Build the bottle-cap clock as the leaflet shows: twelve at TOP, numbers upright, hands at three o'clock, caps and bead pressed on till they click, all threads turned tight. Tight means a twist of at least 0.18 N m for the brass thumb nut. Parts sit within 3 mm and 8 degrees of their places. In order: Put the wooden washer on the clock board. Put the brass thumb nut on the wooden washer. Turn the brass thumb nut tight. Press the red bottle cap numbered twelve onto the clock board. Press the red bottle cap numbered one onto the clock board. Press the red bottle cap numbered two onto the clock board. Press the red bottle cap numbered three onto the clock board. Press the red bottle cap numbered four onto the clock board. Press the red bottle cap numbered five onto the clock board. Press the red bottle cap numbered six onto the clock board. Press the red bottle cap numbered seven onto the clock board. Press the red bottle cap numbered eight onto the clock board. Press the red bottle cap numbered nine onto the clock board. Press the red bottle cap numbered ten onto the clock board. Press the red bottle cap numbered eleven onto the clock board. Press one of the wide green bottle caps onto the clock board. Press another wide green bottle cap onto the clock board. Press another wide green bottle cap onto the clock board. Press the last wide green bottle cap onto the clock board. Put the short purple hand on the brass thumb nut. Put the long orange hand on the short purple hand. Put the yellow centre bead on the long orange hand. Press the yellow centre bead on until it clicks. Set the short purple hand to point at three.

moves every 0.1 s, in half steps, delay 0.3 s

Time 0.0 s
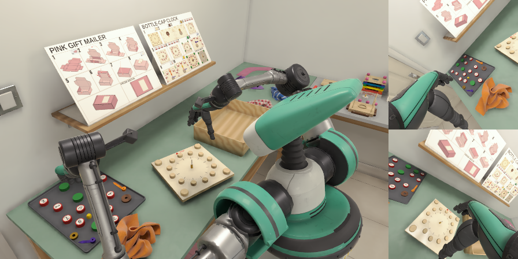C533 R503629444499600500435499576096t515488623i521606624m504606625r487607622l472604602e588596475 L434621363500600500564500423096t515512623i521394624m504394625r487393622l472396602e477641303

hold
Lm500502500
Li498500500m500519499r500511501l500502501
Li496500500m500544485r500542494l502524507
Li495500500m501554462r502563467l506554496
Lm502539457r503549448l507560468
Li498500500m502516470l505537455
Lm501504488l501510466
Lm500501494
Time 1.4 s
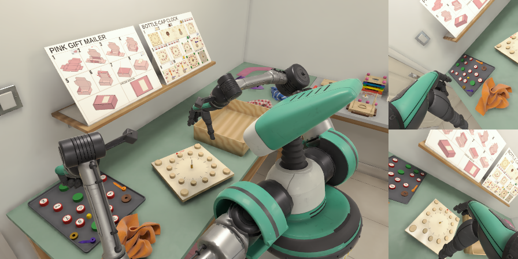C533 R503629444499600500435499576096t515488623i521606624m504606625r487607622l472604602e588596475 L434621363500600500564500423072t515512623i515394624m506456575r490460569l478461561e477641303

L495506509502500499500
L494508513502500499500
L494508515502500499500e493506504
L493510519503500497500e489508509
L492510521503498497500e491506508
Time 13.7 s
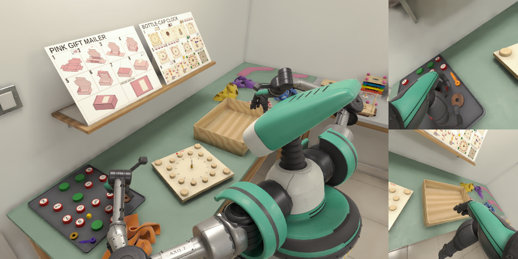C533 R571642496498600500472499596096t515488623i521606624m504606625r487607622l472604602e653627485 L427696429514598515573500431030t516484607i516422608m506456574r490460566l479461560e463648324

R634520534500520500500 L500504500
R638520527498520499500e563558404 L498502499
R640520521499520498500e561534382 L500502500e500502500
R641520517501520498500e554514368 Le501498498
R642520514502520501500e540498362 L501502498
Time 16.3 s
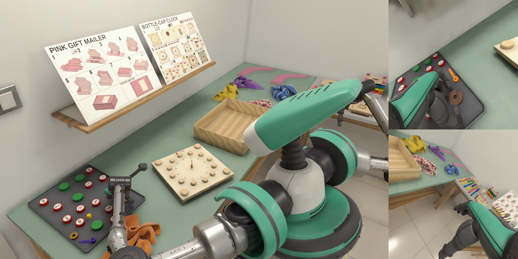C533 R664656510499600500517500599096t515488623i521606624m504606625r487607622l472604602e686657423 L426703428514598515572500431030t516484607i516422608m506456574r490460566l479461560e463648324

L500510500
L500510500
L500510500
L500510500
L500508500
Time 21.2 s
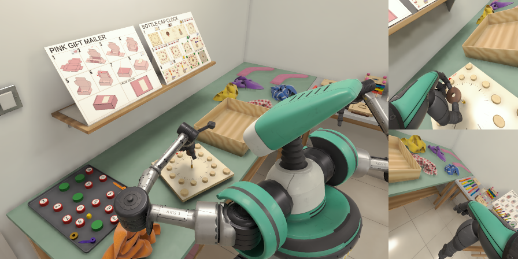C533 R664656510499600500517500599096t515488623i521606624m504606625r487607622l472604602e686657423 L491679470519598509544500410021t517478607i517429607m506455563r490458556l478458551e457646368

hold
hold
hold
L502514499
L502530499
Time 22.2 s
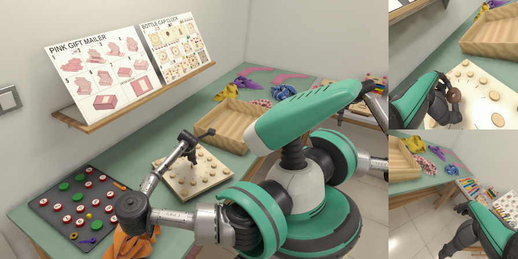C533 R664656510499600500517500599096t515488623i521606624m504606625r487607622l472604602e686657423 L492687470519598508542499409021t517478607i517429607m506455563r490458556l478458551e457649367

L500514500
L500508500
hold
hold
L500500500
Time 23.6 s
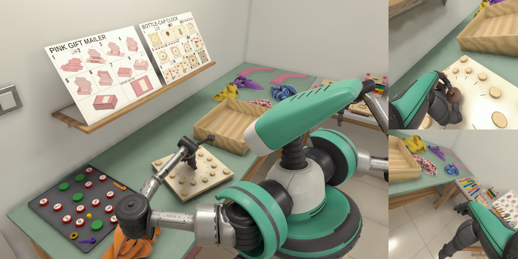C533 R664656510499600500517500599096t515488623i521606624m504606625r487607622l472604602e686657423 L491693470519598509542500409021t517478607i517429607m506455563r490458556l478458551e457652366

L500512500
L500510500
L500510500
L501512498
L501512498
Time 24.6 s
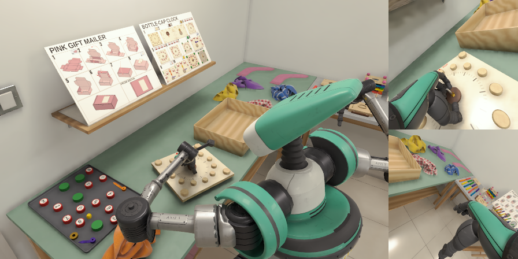C533 R664656510499600500517500599096t515488623i521606624m504606625r487607622l472604602e686657423 L491699470519598509542500409021t517478606i517429607m506455563r490458556l478458551e457654366

hold
hold
hold
hold
L500500500
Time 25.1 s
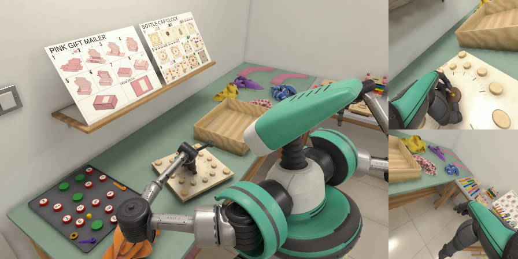C533 R664656510499600500517500599096t515488623i521606624m504606625r487607622l472604602e686657423 L491700470519598509542500409021t517478606i517429607m506455563r490458556l478458551e457655366

Lt501495499i501505499
Lt500498500i500502500
Lt500501500i500499500
L500498500
L500496500t500502500i500498500
L500490500t499503500
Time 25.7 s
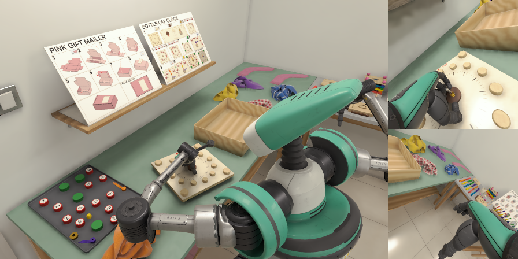C533 R664656510499600500517500599096t515488623i521606624m504606625r487607622l472604602e686657423 L491700470519598509542500409021t517478607i517429608m506455563r490458556l478458551e457655366

L500480500t497505500i499495499m500500501r500500501l500500501
L500462500t499504500m500501505r500500503l501502503
L501444498499500502500i499497500m500501506r500501503l500501503
L495422495499498502500m500500506r500502506l500502505
L487410488500494500500m500500506l500501503
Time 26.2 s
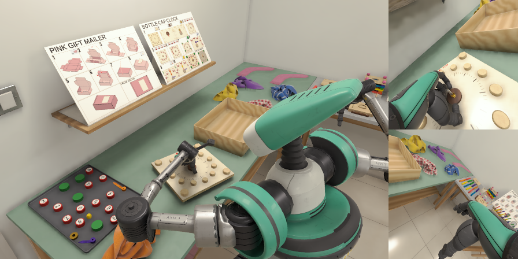C533 R664656510499600500517500599096t515488623i521606624m504606625r487607622l472604602e686657423 L491698470519598509542500409027t516482607i517425608m506455563r490458556l478458551e457654366

L461416468498488499500m500501505r500501504l500500503e494460469
L434432446498484499500r500500502l501500502
L416460430500482500500r500500502
L408488422500482500500r500500502
L404506421500482500500l500500501
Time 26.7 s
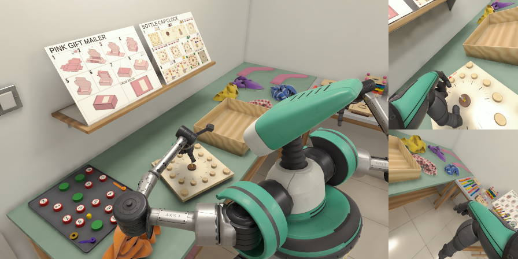C533 R664656511499600500517500599096t515488623i521606624m504606625r487607622l472604602e686657423 L488678467518598510547500412030t516484607i516422608m506456573r490460563l478460557e456646364

L404512421500480500500
L404512421498480499500
L404512421498482499500
L404512422500482500500
L402512420500482500500
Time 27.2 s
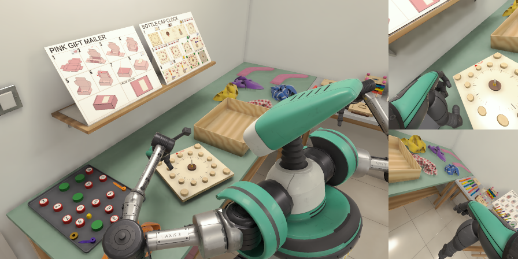C533 R664656510499600500517500599096t515488623i521606624m504606625r487607622l472604602e686657423 L463674446516598513561501421029t516484607i516422608m506457574r490460566l479461559e458645338

L402512420500482500500
L404512421500482500500
L404514422500480500500
L404518421500480500500
L404522421500482500500
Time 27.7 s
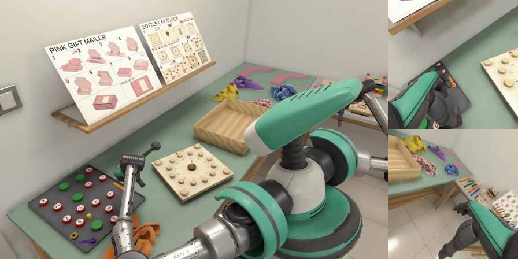C533 R664656510499600500517500599096t515488623i521606624m504606625r487607622l472604602e686657423 L435678422514598516575500434029t516484607i516422608m506457574r490460566l479461559e467644316

L404524421500482500500
L406530423499480502500
L409536426499480502500e504504493
L419546433500480500500e499508498
L433554443500480500500e498506501
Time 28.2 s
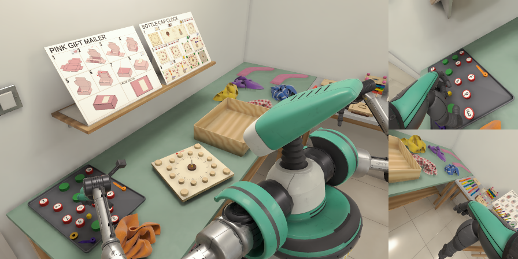C533 R664656510499600500517500599096t515488623i521606624m504606625r487607622l472604602e686657423 L410683400511598518585500447029t516484607i516422608m506457574r490460566l479461559e472642309

L455550462499482502500e496502501
L475546478499484502500e497504503
L488534490499486502500
L497524497500490500500
L500512500500494500500
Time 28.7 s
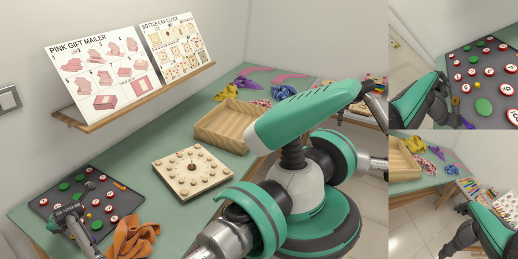C533 R664656510499600500517500599096t515488623i521606624m504606625r487607622l472604602e686657423 L393695385509598519592500461029t516484607i516422608m506457574r490460566l479461559e472643309

hold
L502502501
hold
L500500500
hold
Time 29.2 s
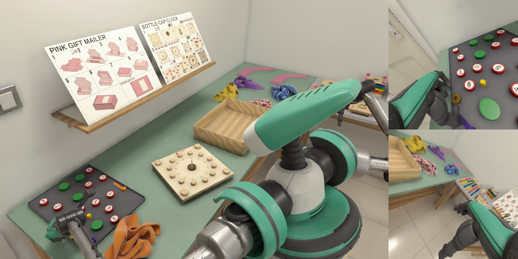C533 R664656510499600500517500599096t515488623i521606624m504606625r487607622l472604602e686657423 L391700384507598520595500469029t516484607i516422608m506457574r490460566l479461559e472644309

hold
Lt500498500i500502500
L500504500t501495500i501505500
L500508500
L501512498500498500500t501495500i501505500
L501512498t500500499i500501499
L500512500t500498499i500503499m500500499r500500498l500500499
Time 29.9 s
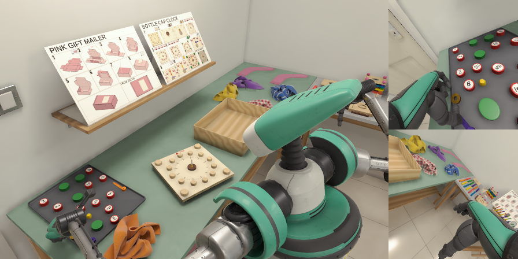C533 R664656510499600500517500599096t515488623i521606624m504606625r487607622l472604602e686657423 L391701384506598520595500469025t516481607i516425608m506457574r490460566l479461559e472644309

L500510500t500499500i500501500m500500501r499500500l500500501
L500510500t500501500r500500501l501500500
L500512500t501500500r500500501l501500501
L502512501t500499500
L502510501
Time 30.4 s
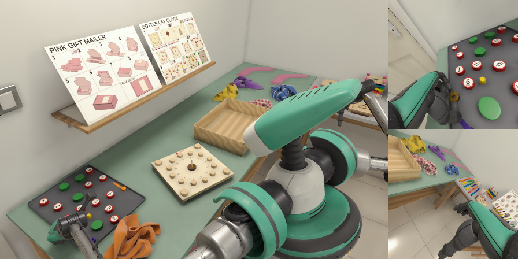C533 R664656510499600500517500599096t515488623i521606624m504606625r487607622l472604602e686657423 L391704384506598520595500469019t516478606i517429607m506457574r490460565l478461559e471644310

L500498500
hold
hold
L500500500
hold
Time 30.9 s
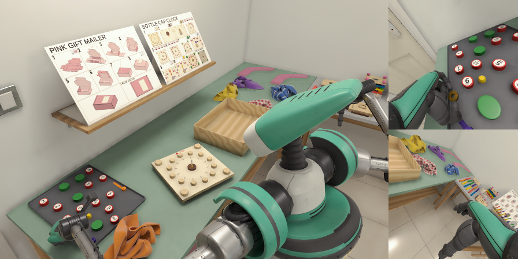C533 R664656510499600500517500599096t515488623i521606624m504606625r487607622l472604602e686657423 L391705384506598520595500469019t517477606i517429607m506457575r490460566l479461560e471644310

hold
Lt501496500i500503500
Lt501495500i500505500
hold
Li500505500
L501500498t500498500i500505500
Lt499503500i500502500
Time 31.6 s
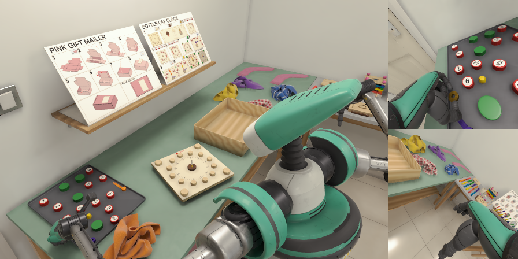C533 R664656510499600500517500599096t515488623i521606624m504606625r487607622l472604602e686657423 L391705384506598520595500469015t517474606i517432607m506457575r490460566l479461560e471644310

Lt499500499i500501499m500500499r500500499l500500499
Lt500498498i500502498m500500497r500500497l500500498
Ll500500497
Lt501497499i501504499m500500497r500500497
L500500500t500497499m500500497r500500497l500500498
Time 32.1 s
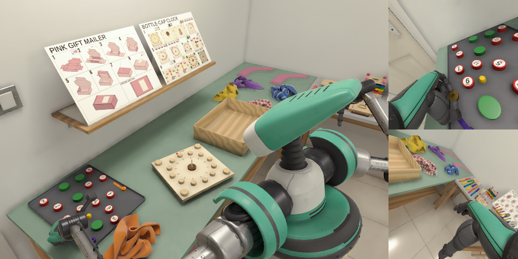C533 R664656510499600500517500599096t515488623i521606624m504606625r487607622l472604602e686657423 L391705384506598520595500469013t517474606i518435608m506457574r490460566l479461560e471644310

Lt500499500i501503500m500500497r500500497l500500498
Li500503499m500500497r500499498l500499498
L500498500m500499498
L500488500m500499498r500499499l500499499
L501474502t499499499r500499499
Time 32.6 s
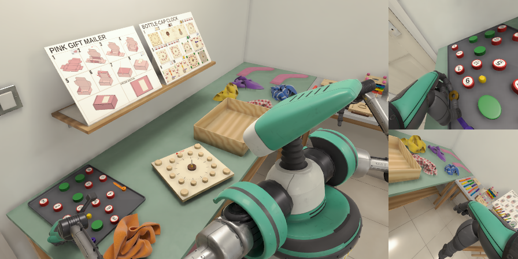C533 R664656510499600500517500599096t515488623i521606624m504606625r487607622l472604602e686657423 L391705384506598520595500469011t518472606i518435608m506457569r490460561l479460556e471644310

L505454504
L513440512
L534432528500502500500
L554436545
L573448558
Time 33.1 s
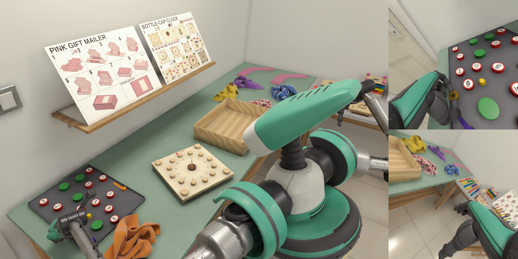C533 R664656510499600500517500599096t515488623i521606624m504606625r487607622l472604602e686657423 L392700384506598520595500469012t517472607i518435608m506456566r490459560l478459554e472644309

L585462568t500498499i501504499
L589474573499502498500t500497498i501505498m500500499r500499499l501500499
L589482575m500500498r500499498l500500498
L589486573t500496498i501506497m500499498l500499498
L591486574500502500500t500495498i501507497m500499498r499499498l500499498
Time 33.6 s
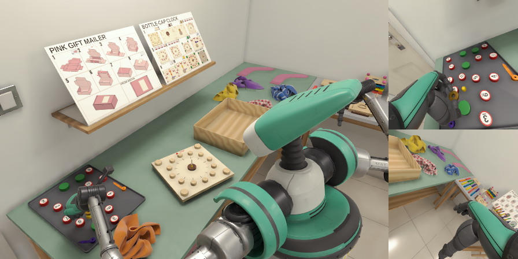C533 R664656510499600500517500599096t515488623i521606624m504606625r487607622l472604602e686657423 L407685397506598520595501469012t517472606i518435608m506456566r490459559l478459554e472642308

L591486574
L589486573498502499500m500500499
L589486573r500500499e464512569
L589486573e465508579
L589484573500502500500
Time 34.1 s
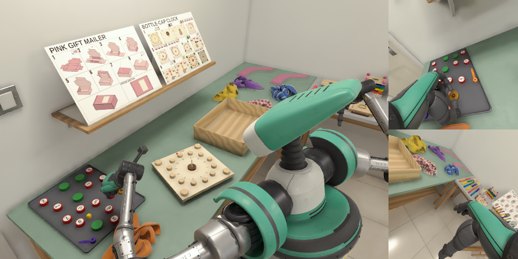C533 R664656510499600500517500599096t515488623i521606624m504606625r487607622l472604602e686657423 L431681418506598520595501468012t517472607i518435608m506455564r490457557l478458551e466645317

L589486573
L589484573500502500500
L589486573498502499500
L589486573e494496615
L589486573500502500500
